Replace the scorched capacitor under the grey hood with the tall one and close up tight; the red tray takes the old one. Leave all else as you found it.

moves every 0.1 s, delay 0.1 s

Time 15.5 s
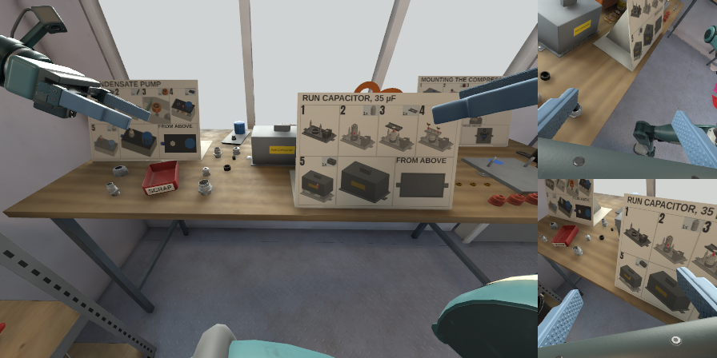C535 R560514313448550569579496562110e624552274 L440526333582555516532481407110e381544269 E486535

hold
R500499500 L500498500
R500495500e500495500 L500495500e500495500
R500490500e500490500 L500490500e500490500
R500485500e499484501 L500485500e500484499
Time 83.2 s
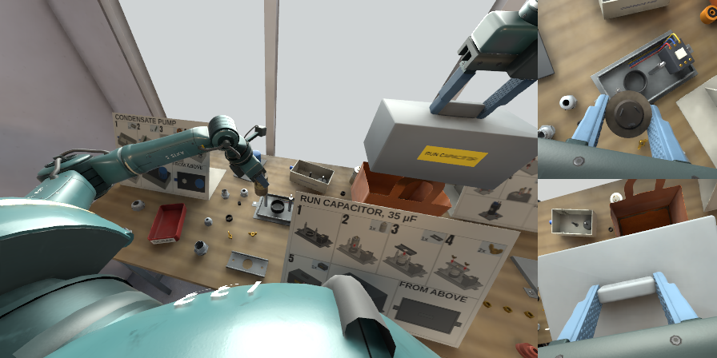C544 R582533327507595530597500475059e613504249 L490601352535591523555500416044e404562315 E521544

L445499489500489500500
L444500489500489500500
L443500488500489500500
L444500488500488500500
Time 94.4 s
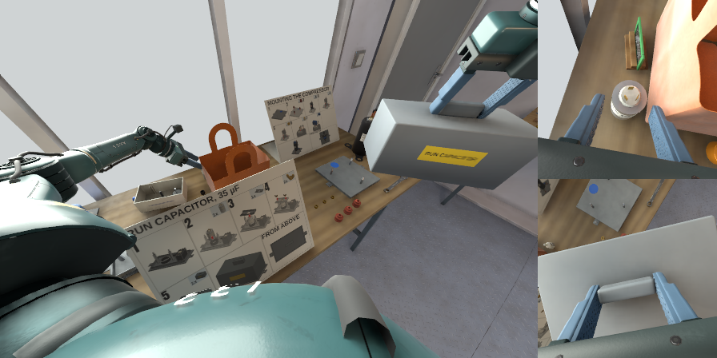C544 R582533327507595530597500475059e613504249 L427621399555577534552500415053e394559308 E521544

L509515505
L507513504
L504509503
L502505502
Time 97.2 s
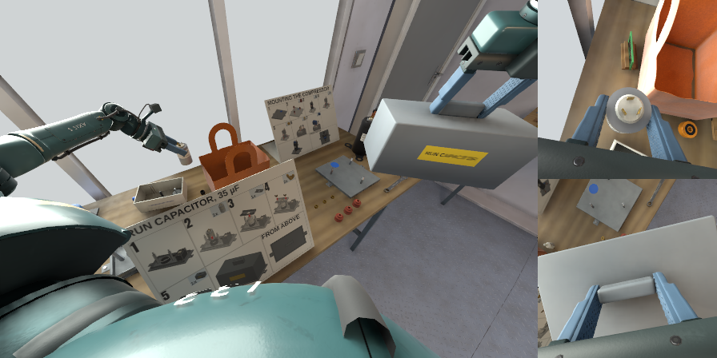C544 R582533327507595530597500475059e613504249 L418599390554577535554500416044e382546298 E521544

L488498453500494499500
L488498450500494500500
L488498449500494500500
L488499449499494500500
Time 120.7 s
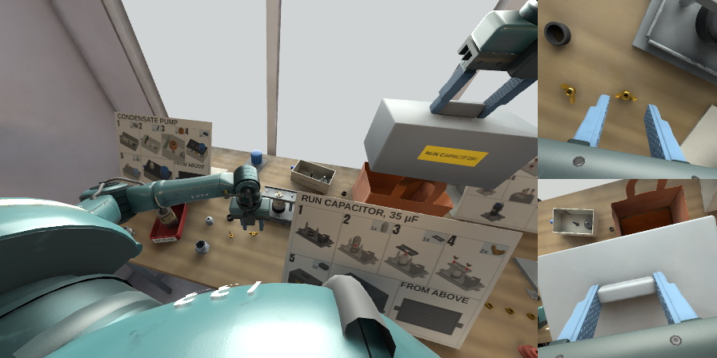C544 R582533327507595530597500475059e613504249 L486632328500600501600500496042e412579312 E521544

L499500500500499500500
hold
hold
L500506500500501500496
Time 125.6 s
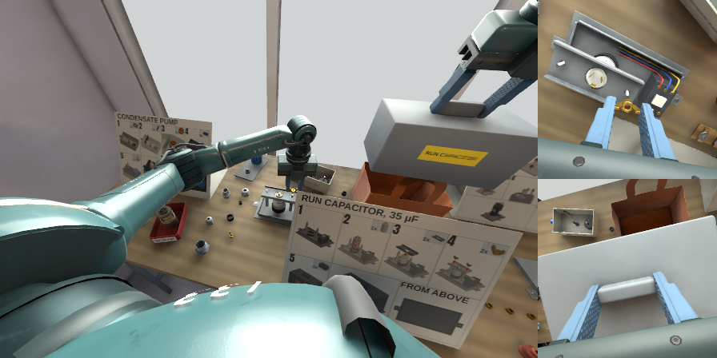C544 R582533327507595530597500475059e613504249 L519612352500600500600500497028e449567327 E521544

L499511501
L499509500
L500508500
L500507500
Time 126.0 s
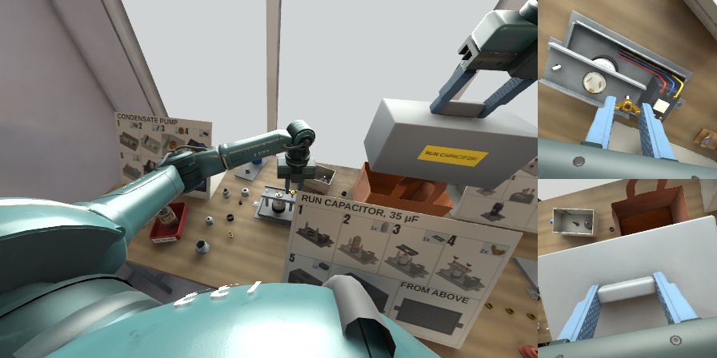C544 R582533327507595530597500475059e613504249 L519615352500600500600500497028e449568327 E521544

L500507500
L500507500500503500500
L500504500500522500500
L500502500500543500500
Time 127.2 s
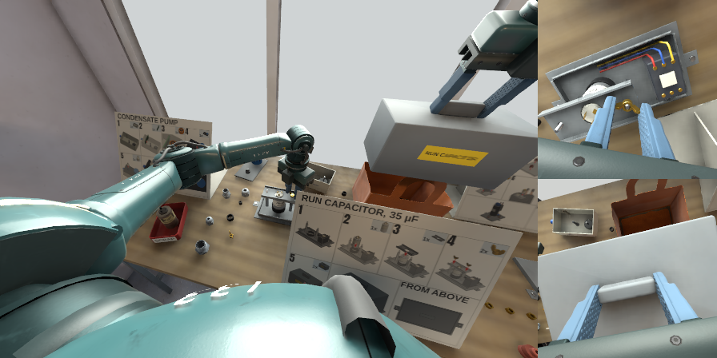C544 R582533327507595530597500475059e613504249 L519618352500600500566500425028e448566328 E521544

L502500501
L510499506
L518498510
L520499499500499500500
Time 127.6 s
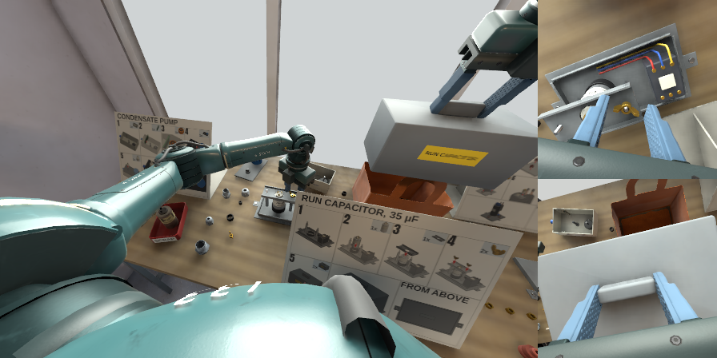C544 R582533327507595530597500475059e613504249 L521618353500600500566500425044e450565328 E521544

L517500485500498500500
L512500480500498500500
L507500482500498500500
L500500485500498500500
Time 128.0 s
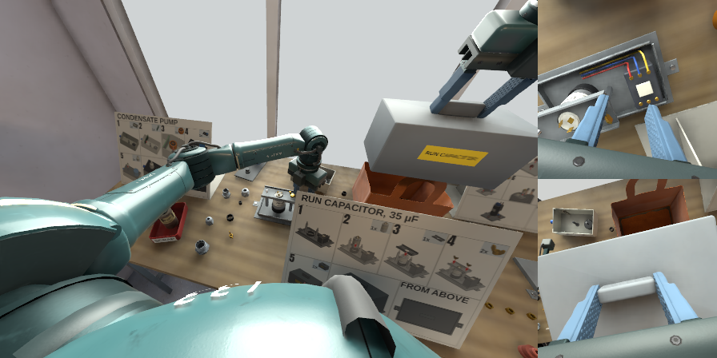C544 R582533327507595530597500475059e613504249 L528618349500600500568500426044e456566327 E521544

L493500487500498500500
L488500488500498500500
L486500488500498500500
L485500496500497500500
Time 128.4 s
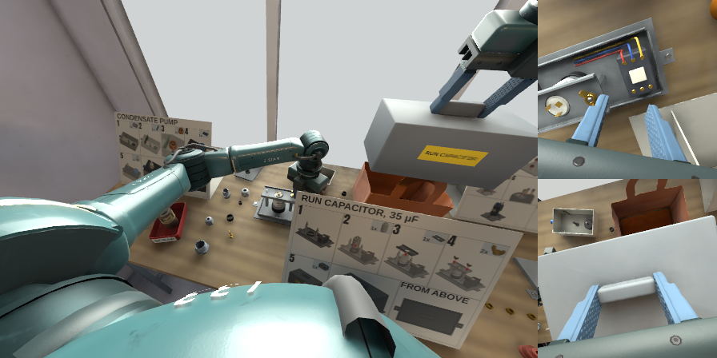C544 R582533327507595530597500475059e613504249 L526618344500600500570500428044e452567327 E521544

L485500504
L487500512499498500500
L491501515500498500500
L498501517500497501500
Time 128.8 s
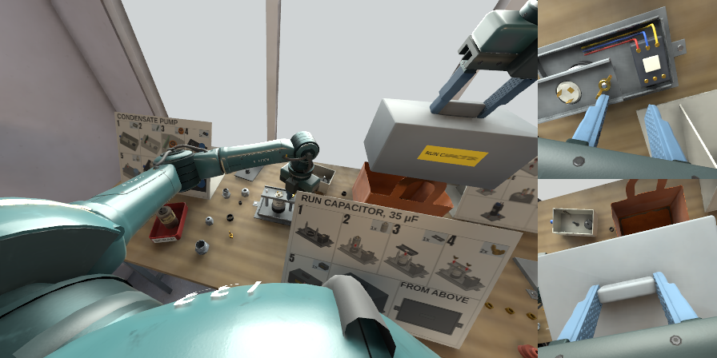C544 R582533327507595530597500475059e613504249 L520618344501600500572499430043e447567327 E521544

L506500516500497501500
L512499515500498500500
L514499512501498499500
L515500505501498500500
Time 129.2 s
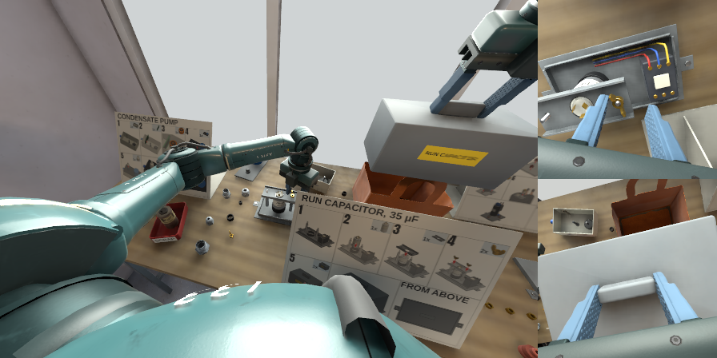C544 R582533327508595530597500475059e613504249 L522618351500600499574500433044e451566328 E521544

L516500498500498500500
L515500491500498500500
L511500486500498499500
L503500483500498499500
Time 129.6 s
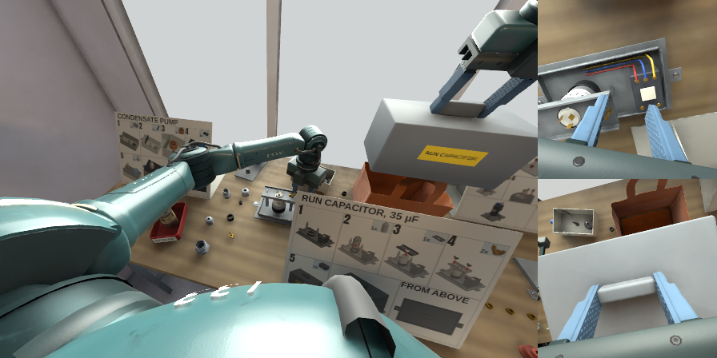C544 R582533327508595530597500475059e613504249 L528618351500600500577500436044e457566327 E521544

L495500484500498500500
L490500486500498500500
L488500486500498500500
L486500494500498500500
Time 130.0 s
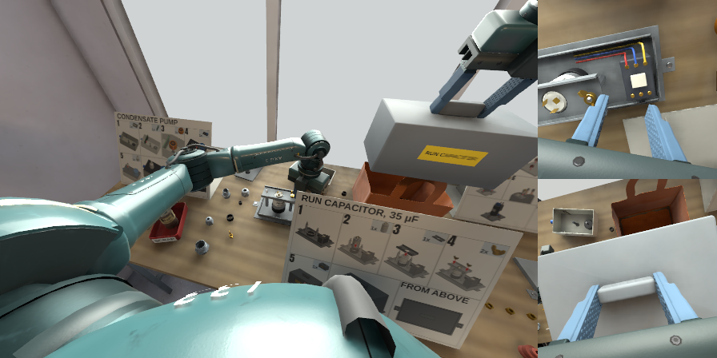C544 R582533327507595530597500475059e613504249 L527618344500600500578500438044e454567327 E521544

L484500502499498500500e486504499
L485500510499497500500
L488500514500497501500
L496500516
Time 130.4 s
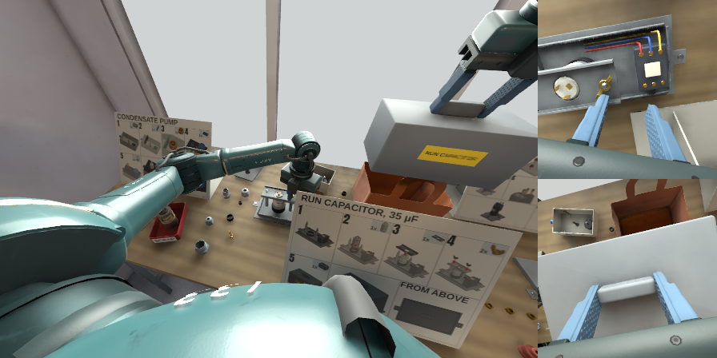C544 R582533327507595530597500475059e613504249 L521618344501600500580499440043e448569327 E521544

L504500516500498500500
L510500516500498500500
L512500515500498500500
L515500508501498500500
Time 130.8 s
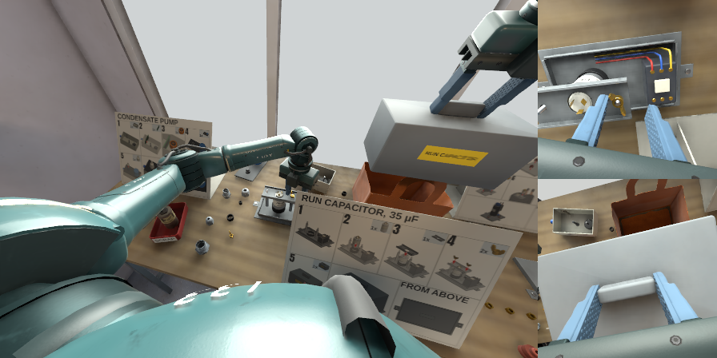C544 R582533327508595530597500475059e613504249 L522618351500600499582500443044e451567327 E521544

L516500499501498500500
L516500491500498499500
L513500487500498499500
L506500484500498500500
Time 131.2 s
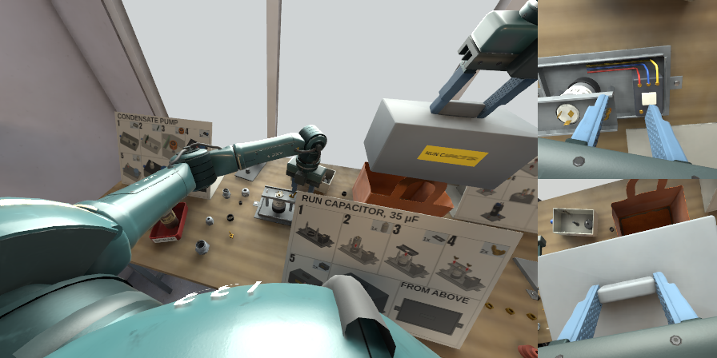C544 R582533327508595530597500475059e613504249 L528619352500600500584500446044e457566327 E521544

L497500484500498500500
L491500485500498500500
L490500485500498500500
L487500492500497500500
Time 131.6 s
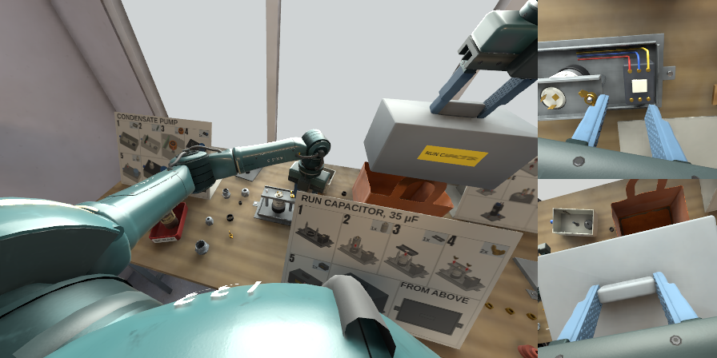C544 R582533327507595530597500475059e613504249 L528618346500600500585500448044e455568326 E521544

L484500500499497500500
L483501508499497500500
L486501511
L491500509
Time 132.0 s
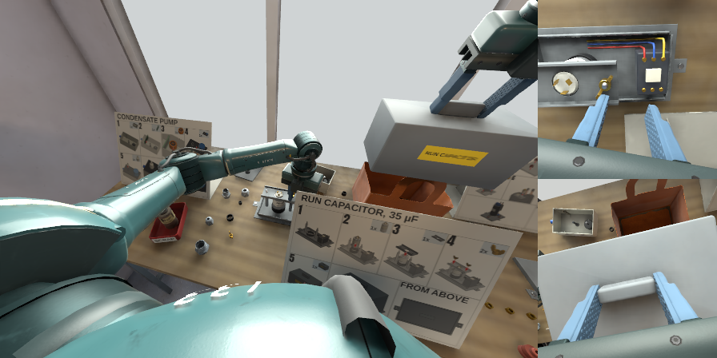C544 R582533327507595530597500475059e613504249 L522618345501600500587499451043e449569327 E521544

hold
hold
L500500501
L500500502
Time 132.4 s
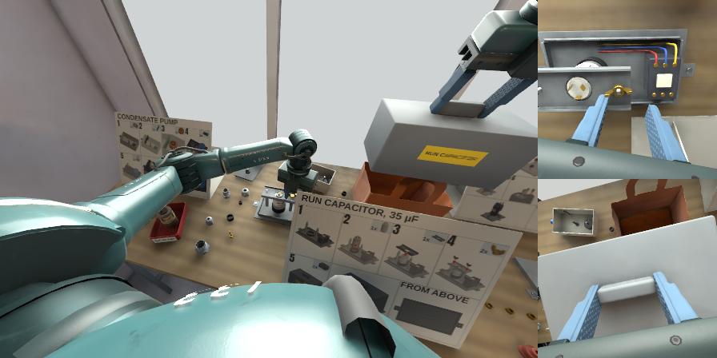C544 R582533327507595530597500475059e613504249 L520619347500600500588500452044e448569327 E521544

L503500507500499500500
L506500513500498500500
L508500516500498500500
L510500515501498500500
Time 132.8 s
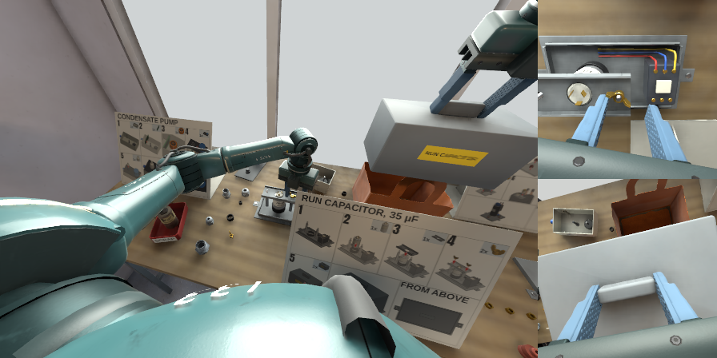C544 R582533327508595530597500475059e613504249 L521619350500600499588500453044e450568327 E521544

L513500508501498500500
L516500501500498500500
L517500494500498500500
L515500489500498499500
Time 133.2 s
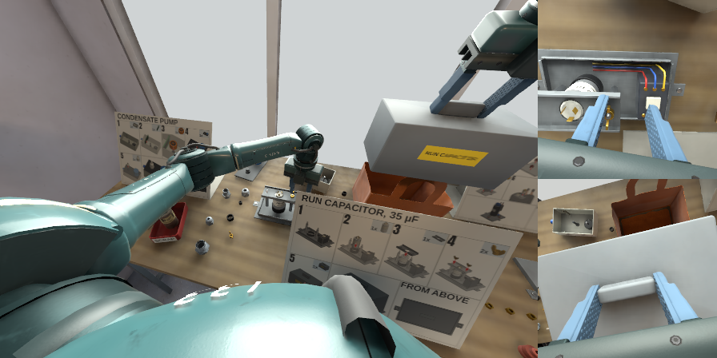C544 R582533327508595530597500475059e613504249 L526619354499600500590500456045e456567327 E521544

L507500485500498499500
L499500483500498500500
L493500484500498500500
L492500484500498500500
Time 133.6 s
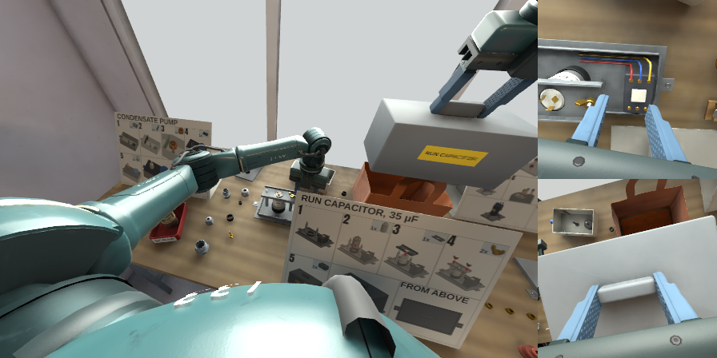C544 R582533327507595530597500475059e613504249 L529619349500600500591500459044e457568326 E521544

L487500491500497500500
L484500498
L482501506499498500500
L485501511499497500500
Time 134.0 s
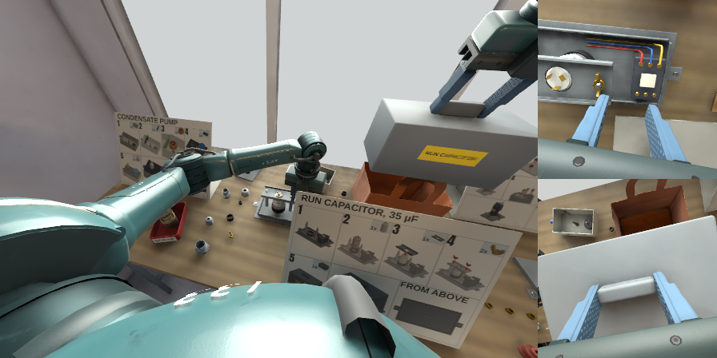C544 R582533327507595530597500475059e613504249 L525619345501600501592500461043e451569326 E521544

L492500514500497501500
L500500517500498501500
L505500518500498500500
L505500516500498500490
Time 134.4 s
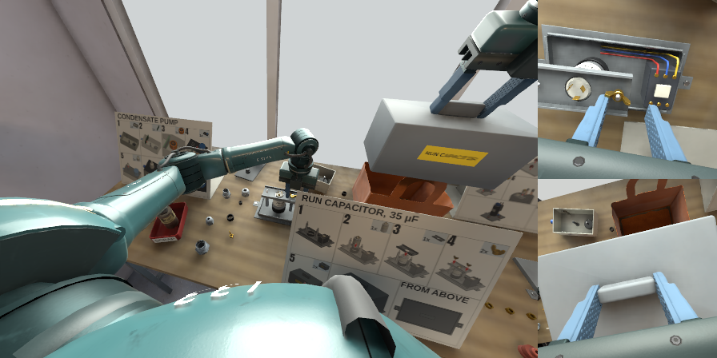C544 R582533327508595530597500475059e613504249 L522619350500600500593500464044e450568327 E521544

L497500505
L488500495
L489500493
hold
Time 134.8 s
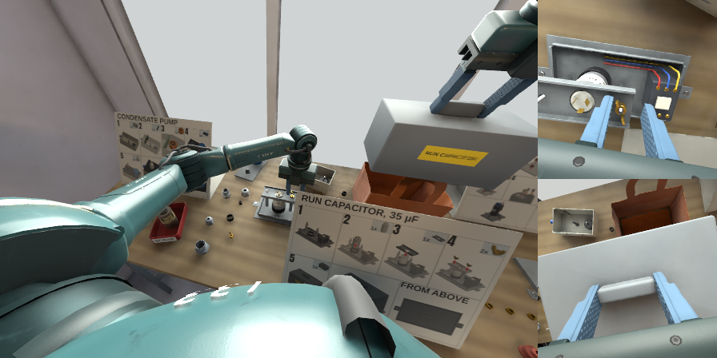C544 R582533327507595530597500475059e613504249 L520619352500600499594500466034e450568327 E521544

hold
L500501500500500500475
hold
hold
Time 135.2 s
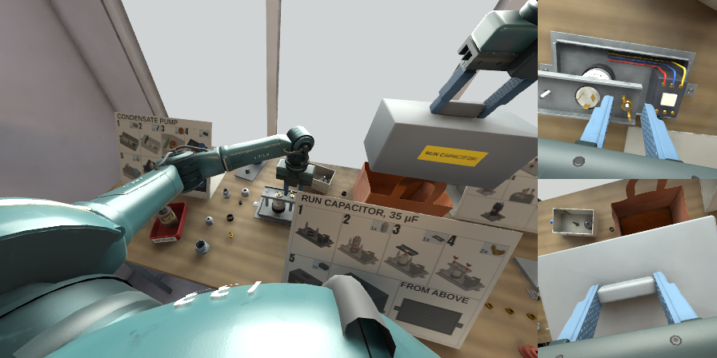C544 R582533327507595530597500475059e613504249 L519619352500600500594500466031e448568327 E521544

hold
hold
hold
hold
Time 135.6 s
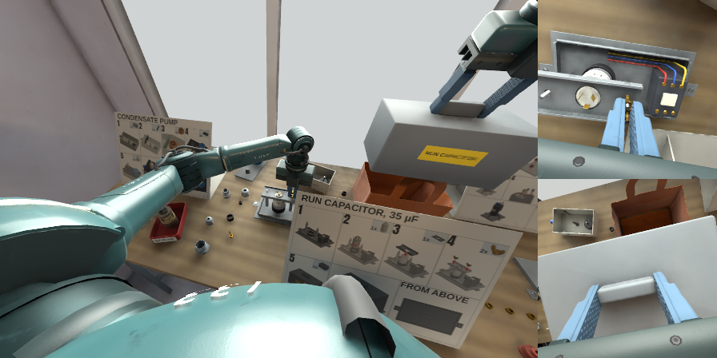C544 R582533327507595530597500475059e613504249 L519619352500600500594500466008e448568327 E521544

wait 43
L500500500500503500500
L500500500501523500500
L500500500501544500497
L500499500500555500500
L500499500500557500500
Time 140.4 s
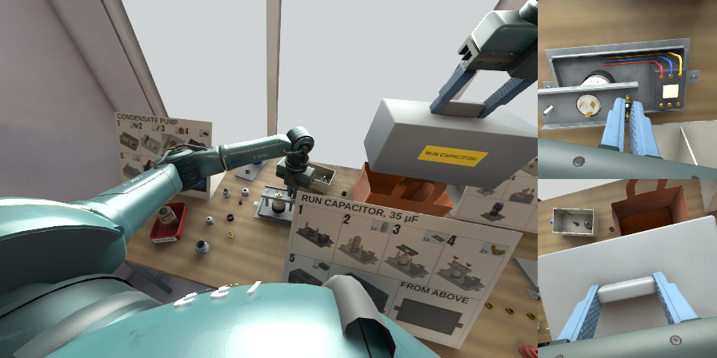C544 R582533327507595530597500475059e613504249 L519619352500600500579500438007e448567328 E521544

L501499500500557500503
L501499500500558500500
L501500500500557500500
L501500499500557499500
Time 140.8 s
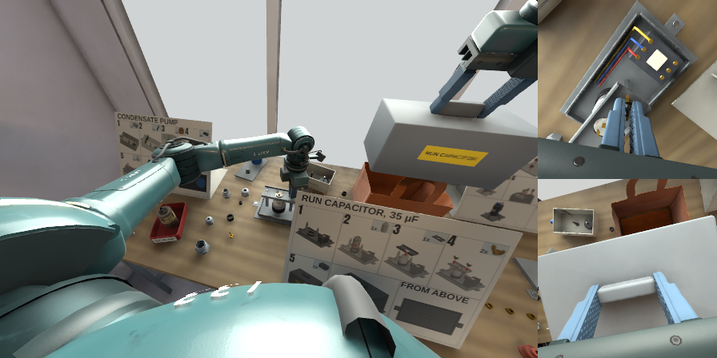C544 R582533327507595530597500475059e613504249 L519619352499600500508500400007e448563329 E521544

L501500499500557499500e499497501
L500500499500558500500
L500499499500557500500
L500499499500555500500
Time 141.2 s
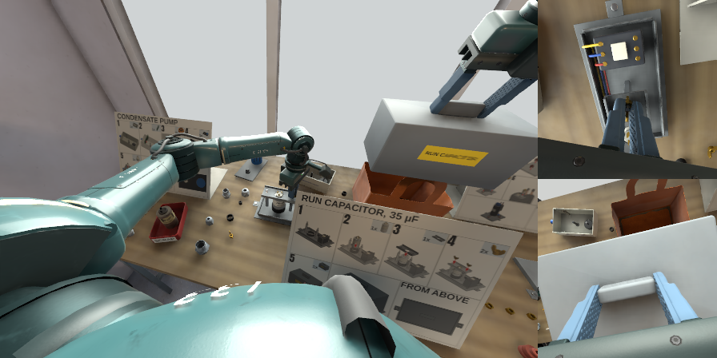C544 R582533327507595530597500475059e613504249 L519619352500600500431500427007e448561329 E521544

L500499499500542500500
L500500499500526500500
L500500500500513500500
hold
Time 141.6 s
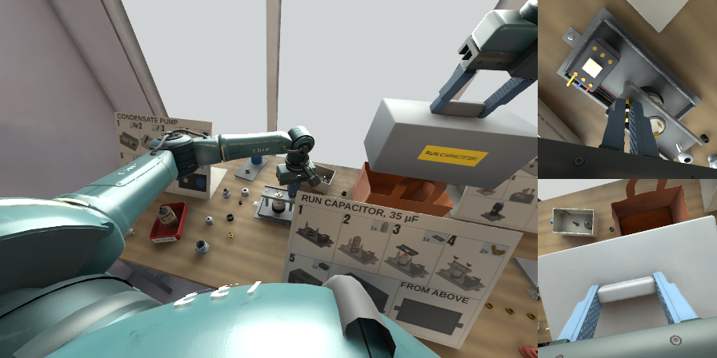C544 R582533327507595530597500475059e613504249 L519619352500600500402500480007e447559330 E521544

hold
L500500500500499500515
hold
hold
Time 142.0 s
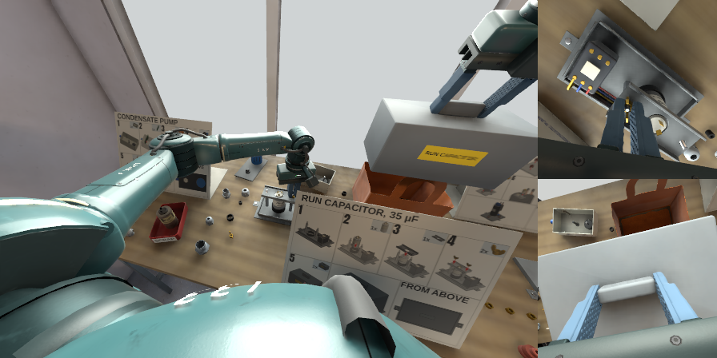C544 R582533327507595530597500475059e613504249 L519619352500600500401500484013e448559330 E521544

hold
L499499500
L498495499
L495490499500498500520
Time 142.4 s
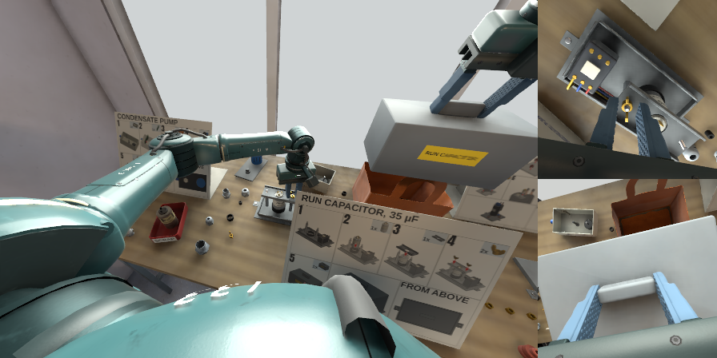C544 R582533327507595530597500475059e613504249 L519619352500600500401500484022e447559330 E521544

L487488497500489500500
L476489495500479500500
L466493493500472500500
L460497491500468500500
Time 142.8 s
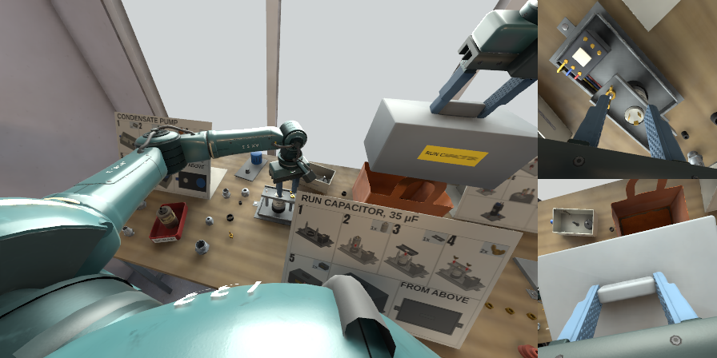C544 R582533327507595530597500475059e613504249 L512614350500600500407500464042e441557330 E521544

L457500490500467500500
L458501490499467500500
L459501487499466500500
L462500483499467500500
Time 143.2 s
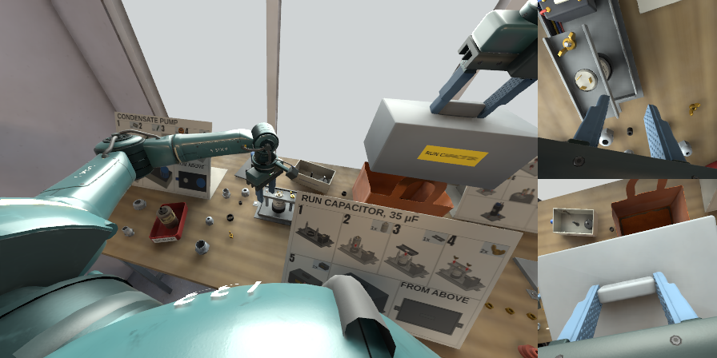C544 R582533327507595530597500475059e613504249 L494614346500600500434500425042e424558327 E521544

L463500477499467500500
L466500474500467500500
L468504473500466501500
L471508475499466500500
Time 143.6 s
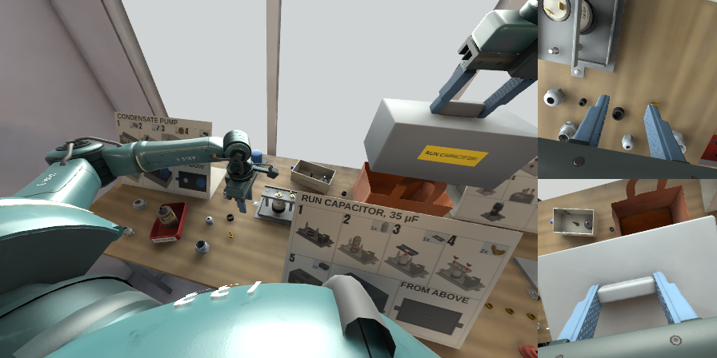C544 R582533327507595530597500475059e613504249 L479614336500600501477501403042e407557319 E521544

L477518480499467500500
L481527484499467500500
L486534487499468500500
L488534490500470500500
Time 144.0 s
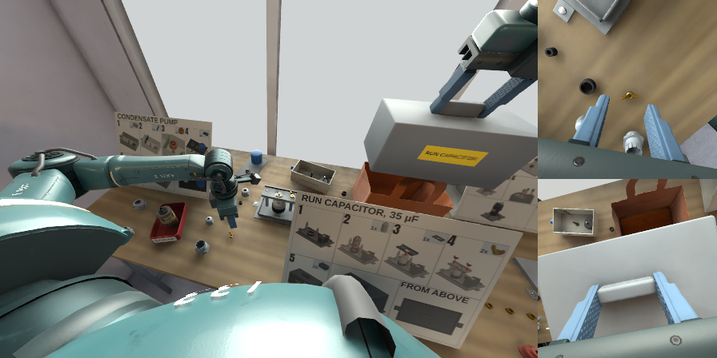C544 R582533327507595530597500475059e613504249 L469623328500600500526500403042e397558312 E521544

L492527493500477500500
L495518496500485500500
L497509498500493500500
L499503499
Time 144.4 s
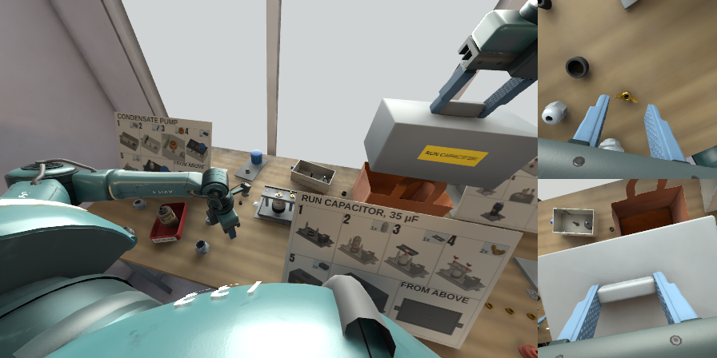C544 R582533327507595530597500475059e613504249 L466633326500600500553500415042e395562308 E521544

hold
hold
hold
L500506500500501500496
L500512500
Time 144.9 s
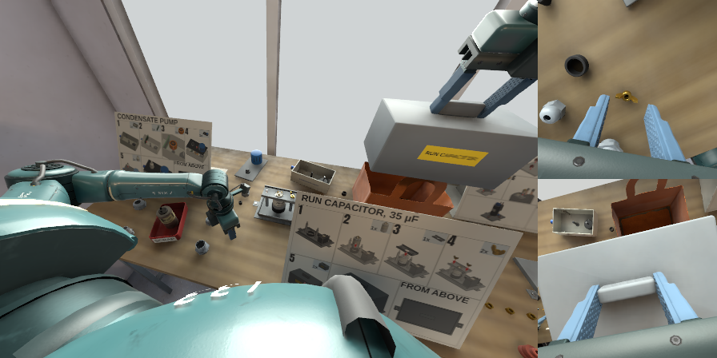C544 R582533327507595530597500475059e613504249 L466633326500600500553500415042e395562308 E521544

L500515500500501500500
L500514500
L499509500
hold
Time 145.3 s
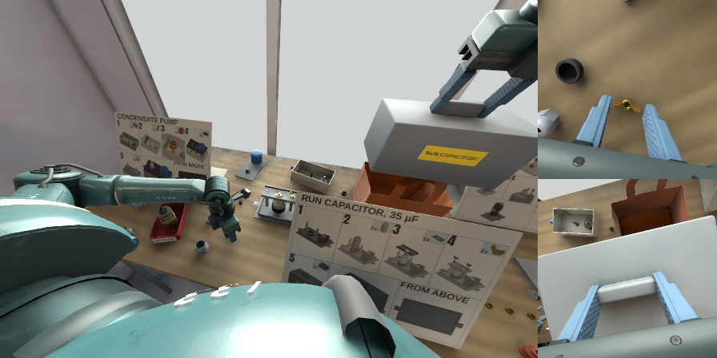C544 R582533327507595530597500475059e613504249 L466639326500600500552500415038e396564308 E521544

hold
L500500500500501500462
hold
L500500500500500500500
L500500500
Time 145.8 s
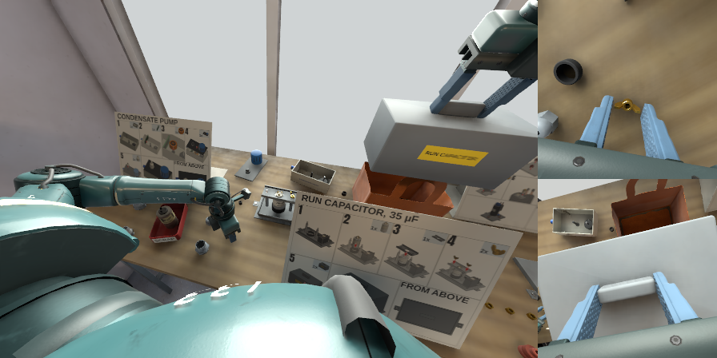C544 R582533327507595530597500475059e613504249 L466640326500600500552500414029e396564308 E521544

L500498500
L500490500
L500479500
L500465500
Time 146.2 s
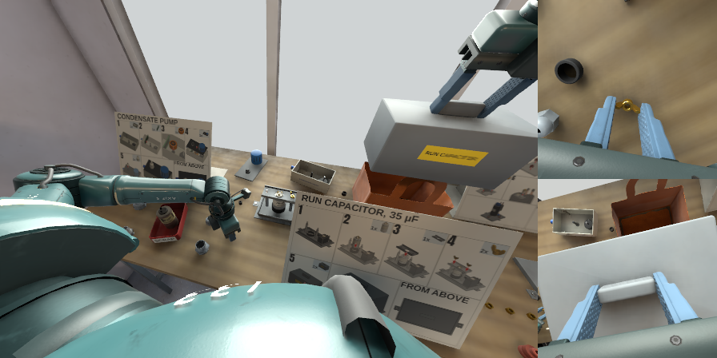C544 R582533327507595530597500475059e613504249 L466638326500600500552500415028e396564308 E521544

L500456500
L500460500
L500472499
L500485500
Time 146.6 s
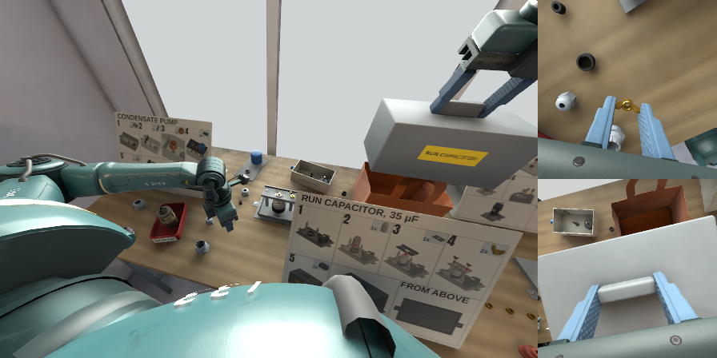C544 R582533327507595530597500475059e613504249 L466622326500600500552500415028e394558308 E521544

L500495500
hold
hold
L502494502500496500500
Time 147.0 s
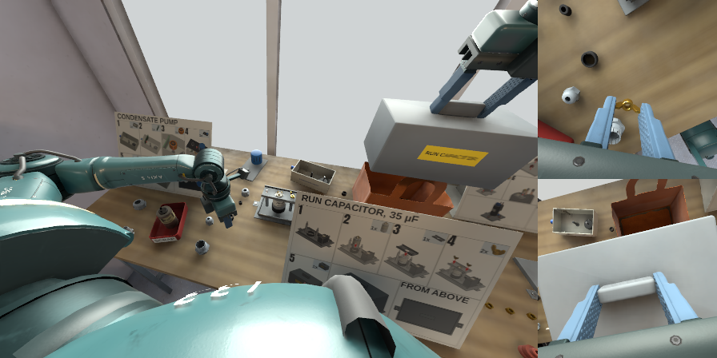C544 R582533327507595530597500475059e613504249 L466618326500600500552500415028e393557308 E521544

L506488506500491500500
L513484514500485500500
L521484522500479500500e521502518
L528489530500474500500e530504523
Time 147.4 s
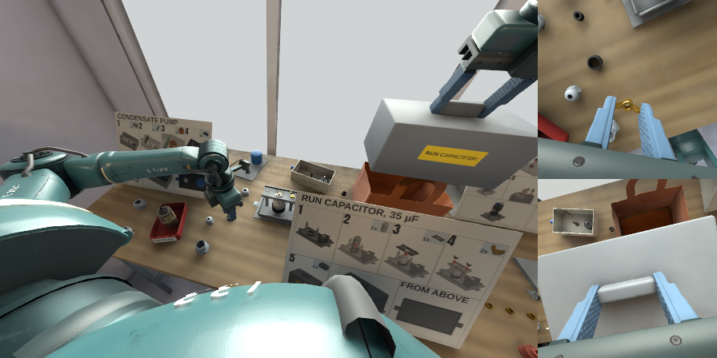C544 R582532327508595530597500475059e613504249 L470613330500600500565500424028e396557311 E521544

L533495534500473500500
L535499537500473500500
L535500537501473500500
L534500536501473500500
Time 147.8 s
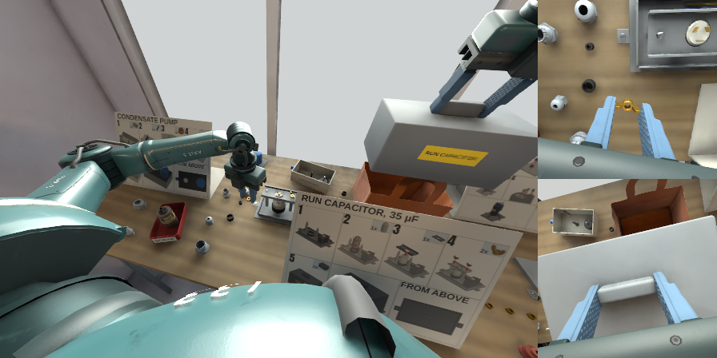C544 R582533327508595530597500475059e613504249 L484611344500600499589500455028e410560320 E521544

L532500533501476500500
L524500526500482500500
L515500517501488499500
L507500508501494499500
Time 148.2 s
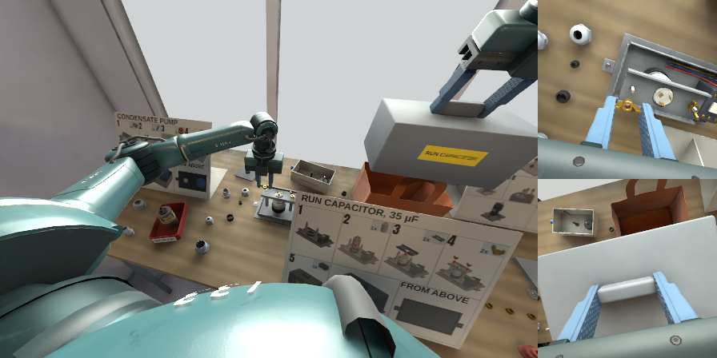C544 R582533327507595530597500475059e613504249 L496611356499600499599500485028e426562326 E521544

hold
hold
hold
L499505500
L499509500
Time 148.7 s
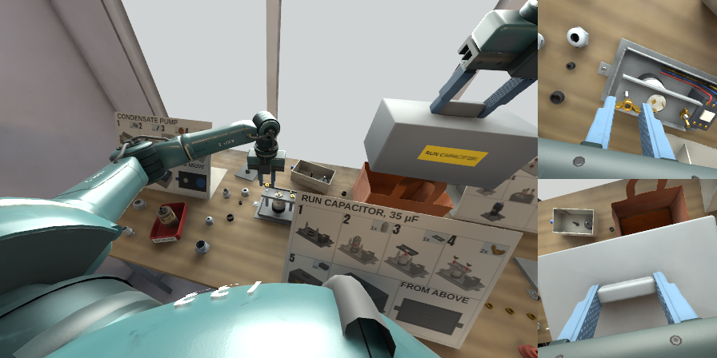C544 R582533327507595530597500475059e613504249 L497612358500600500599500488028e429562327 E521544

L499511499
L500509499
L500508500
L500507500
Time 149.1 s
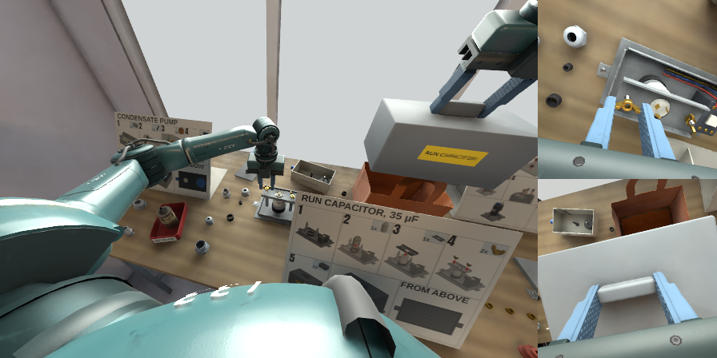C544 R582533327507595530597500475059e613504249 L497616358500600500599500488028e428563326 E521544

L500507500
L500507500500503500500
L500504500500522500500
L500502500500543500500
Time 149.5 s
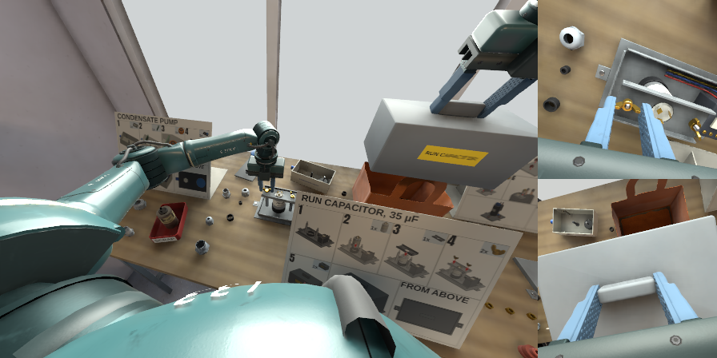C544 R582532327507595530597500475059e613504249 L497618358500600500599500483028e429564326 E521544

L500502500500554500500
L500502500501554500500
L500502500501535500500
L501502500500514500500
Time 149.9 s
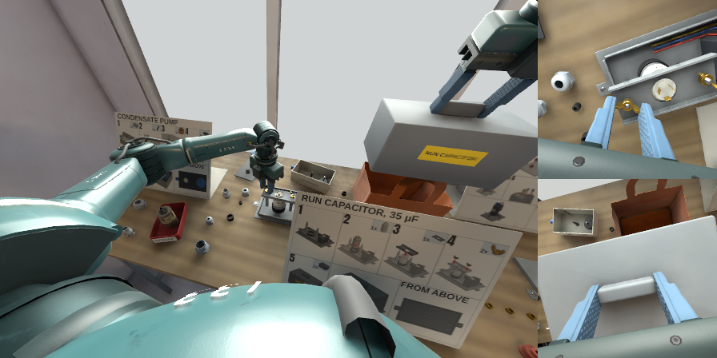C544 R582533327507595530597500475059e613504249 L497618358500600500563500423028e428562327 E521544

hold
hold
L501501500500500500516
L499500499
